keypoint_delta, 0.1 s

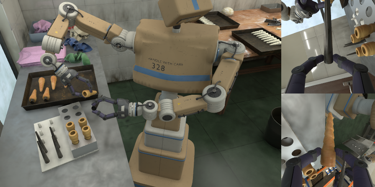R -267 675 830, 67 73 -14, 74 -63 21, 26, tips 0 -21 146, 0 21 146. L -193 625 669, -100 0 7, -2 96 -27, 16, tips 0 17 146, 0 -15 146. Base. Camera 863, 0 63 77, 100 0 0

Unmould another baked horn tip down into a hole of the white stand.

R485497504493491468474516465t500505499i500494498 L500500500500486504500514496t500494498i500509497 B500500500
